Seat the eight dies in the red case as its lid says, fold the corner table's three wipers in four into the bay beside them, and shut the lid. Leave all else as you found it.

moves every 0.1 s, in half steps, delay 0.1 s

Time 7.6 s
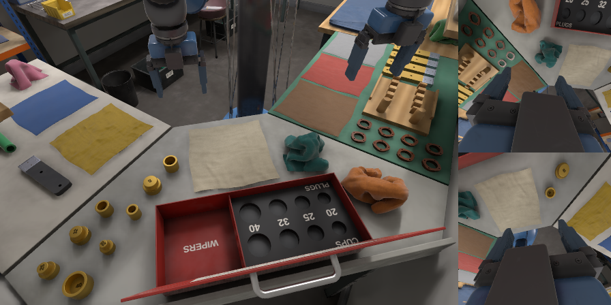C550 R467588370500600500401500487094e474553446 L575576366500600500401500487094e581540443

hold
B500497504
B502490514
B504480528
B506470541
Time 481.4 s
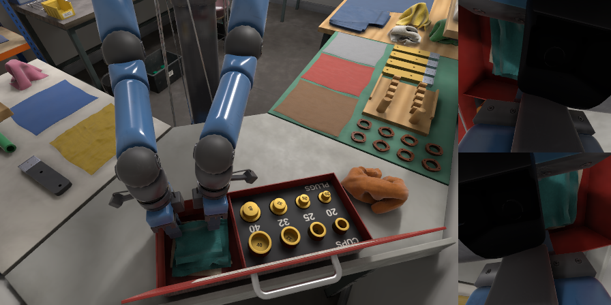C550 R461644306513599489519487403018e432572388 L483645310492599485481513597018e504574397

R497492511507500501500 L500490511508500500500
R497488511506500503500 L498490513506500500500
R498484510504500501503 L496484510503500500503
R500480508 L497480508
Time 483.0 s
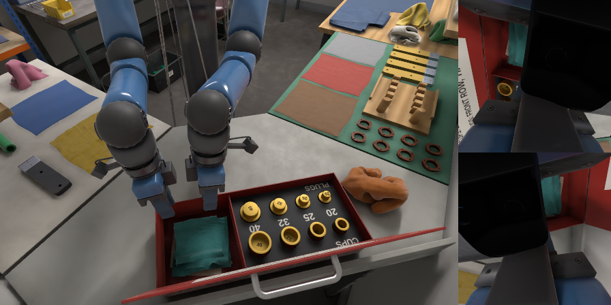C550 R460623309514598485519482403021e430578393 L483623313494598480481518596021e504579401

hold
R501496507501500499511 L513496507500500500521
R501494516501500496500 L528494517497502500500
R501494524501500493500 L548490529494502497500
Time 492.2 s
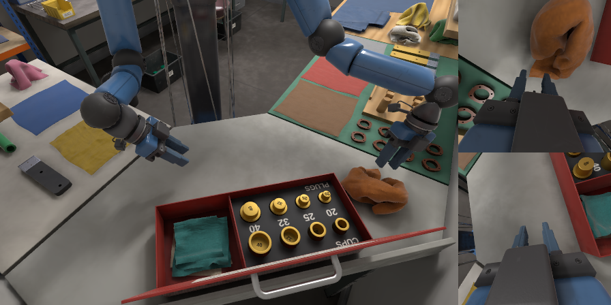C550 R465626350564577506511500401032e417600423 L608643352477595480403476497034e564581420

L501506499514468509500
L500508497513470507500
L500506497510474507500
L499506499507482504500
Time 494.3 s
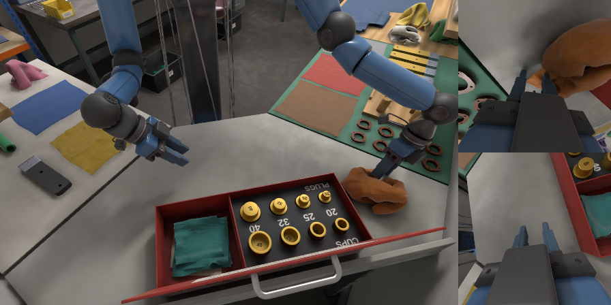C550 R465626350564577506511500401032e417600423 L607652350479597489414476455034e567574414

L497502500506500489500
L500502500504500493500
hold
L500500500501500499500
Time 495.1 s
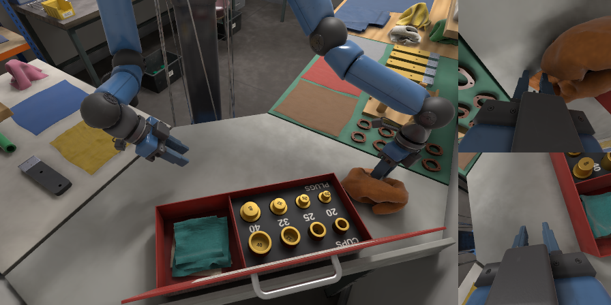C550 R465626350564577507511500401032e417600423 L606652350488599493412486454025e563577414

L501500501500500500495
hold
hold
hold
L500500500500500500495
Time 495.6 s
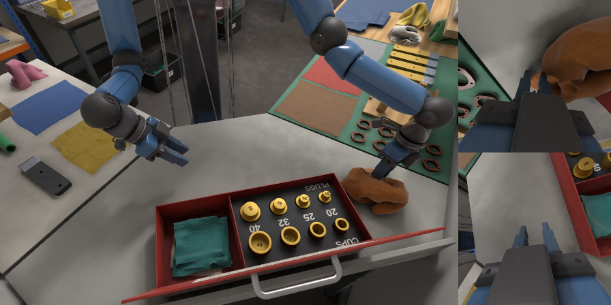C550 R465626350564577507511500401032e417600423 L606653350488599493412486454020e563577414

hold
L501500501
hold
L500500500500500500495
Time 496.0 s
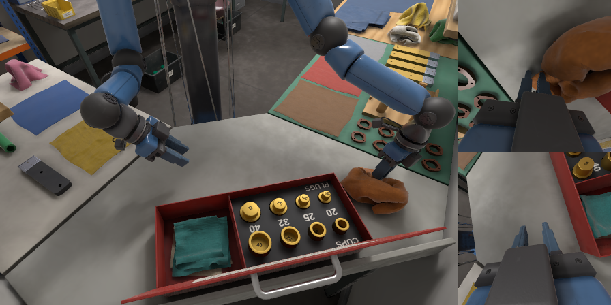C550 R465626350564577507511500401032e417600423 L607653350488599493412486454015e563577414

L500500500
hold
hold
L500500500500500500497
hold
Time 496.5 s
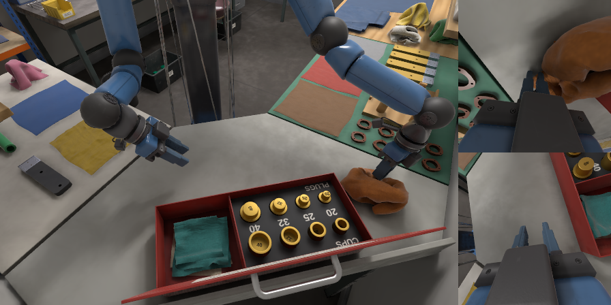C550 R465626350564577507511500401032e417600423 L607653350488599493412486454004e563577414

L501498501500500500504
hold
L500500500500500500495
L501500501
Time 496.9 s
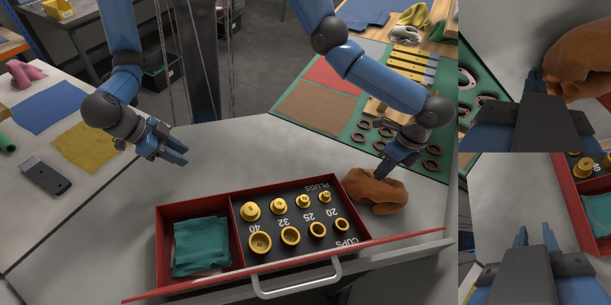C550 R465626350564577507511500401032e417600423 L607653351488599494412486454004e563577414

hold
L501500501
hold
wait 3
L500490500500500500510
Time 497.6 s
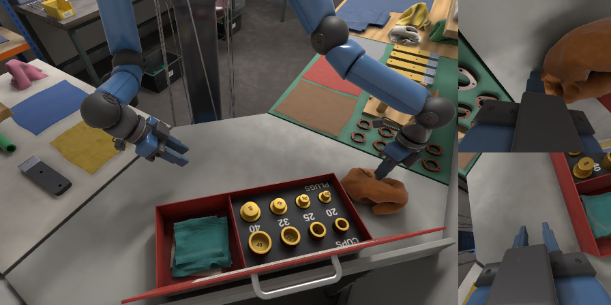C550 R465626350564577507511500401032e417600423 L607653351488599494412486454000e564576414

L500480503500500500526
L497478503
L496482501500498497500
L496490501501496496500
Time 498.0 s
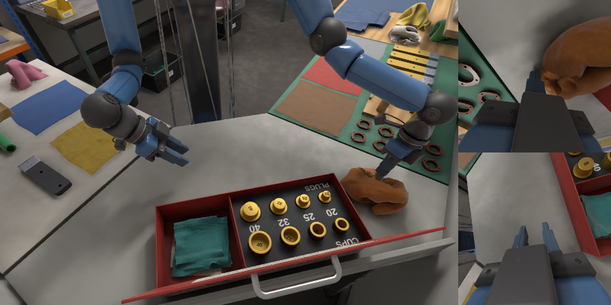C550 R465626350564577507511500401032e417600423 L607650351488599494412486454006e563578415

L494496503503496497500
L494498503503496497500
L497500503501496496500
L497500503501496496500
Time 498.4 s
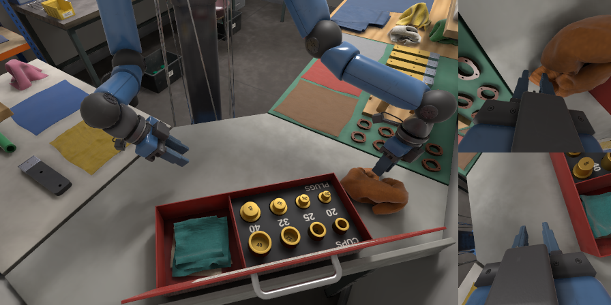C550 R465626350564577507511500401032e417600423 L606648351491599495413489452026e561580416

L494498503
L494500503503498497500
L494500503503496497500
L496500501503496497500
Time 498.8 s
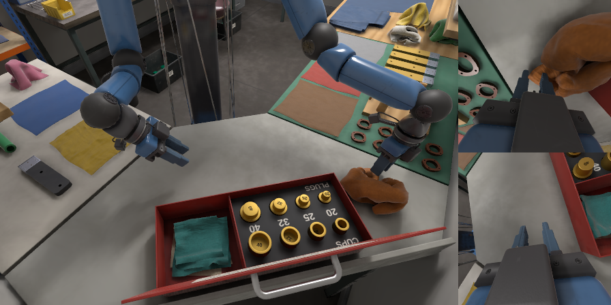C550 R465626350564577506511500401032e417600423 L605648352494600496414492449026e559582416

L496500501501496496500
L494498503501496496500
L494498503503496497500
L496500501503498497500
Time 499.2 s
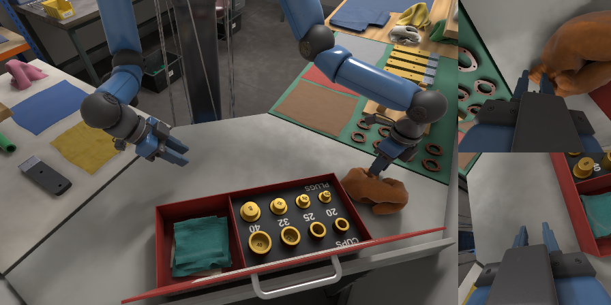C550 R465626350564577507511500401032e417600423 L604648352496600497416496447026e557583417

L494502503501498496500
L494502503501496496500
L496504504503496497500
L497508503
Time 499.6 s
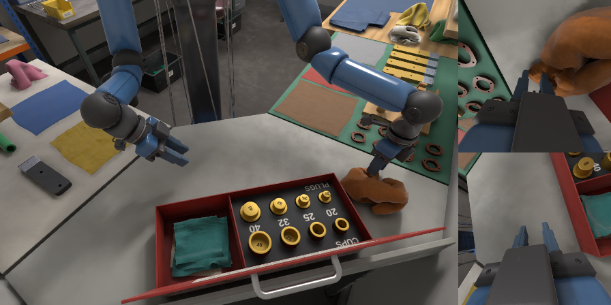C550 R465626350564577507511500401032e417600423 L603649353499600499417499444026e555584417

L499514501
L500514500
L501514499
L500514500
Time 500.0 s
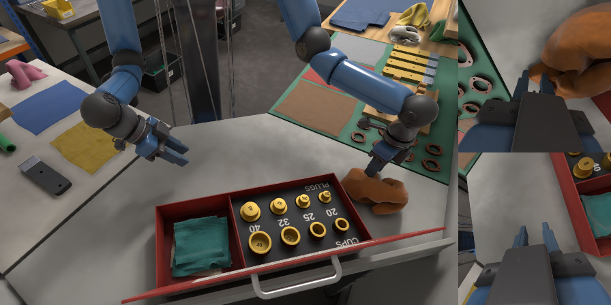C550 R465626350564577507511500401032e417600423 L602651353500600500417500444026e555584417

L500512500
L500508500
L499506501
hold
